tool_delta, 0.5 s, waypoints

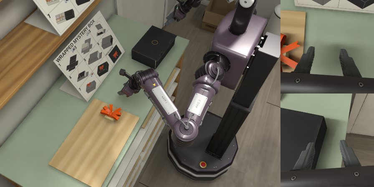R 171 1164 1343, -62 78 9, 21 5 98, 47. L -87 1179 839, -49 80 33, 49 -5 87, 47. Base. Camera 2192, 0 82 57, 100 0 0

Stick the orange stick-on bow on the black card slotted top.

R500517496503502490500 L494395493508501498500 B500499500
